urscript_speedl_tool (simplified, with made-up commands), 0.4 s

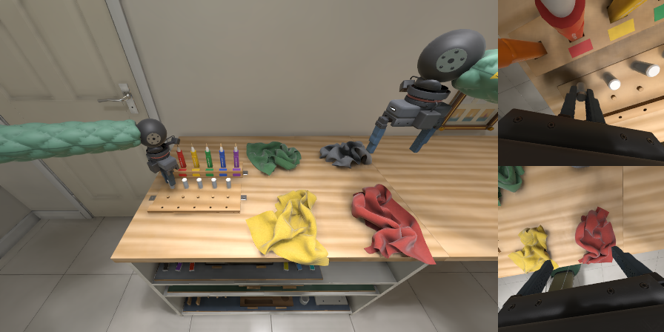R 384 272 403, 0 100 0, 100 0 3, 110. L -304 492 500, 0 100 0, 81 0 -58, 17. Base. Camera 532, 0 64 77, 100 0 0

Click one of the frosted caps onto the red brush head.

right: speedl(in_tool([0.001, 0.000, 0.000, 0.00, 0.00, 0.00]), a=5)
right: rq_move(0)
left: speedl(in_tool([0.021, -0.007, -0.095, 0.00, 0.00, 0.00]), a=5)
left: rq_move(255)
set_base([0.000, 0.000, 0.000])
